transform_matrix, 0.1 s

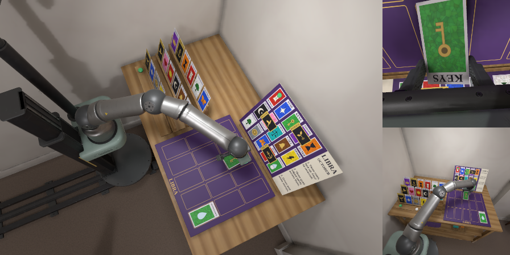R 630 -441 864, 31 0 -95, 1 100 0, 66. Camera 301 -595 1860, 16 35 -92, 91 -41 0
matrix: -0.950 0.008 0.311 0.630 0.009 1.000 -0.001 -0.441 -0.311 0.002 -0.950 0.864; gripper: 0.066

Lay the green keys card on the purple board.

matrix: -0.949 0.009 0.314 0.641 0.009 1.000 -0.002 -0.441 -0.314 0.001 -0.949 0.847; gripper: 0.065
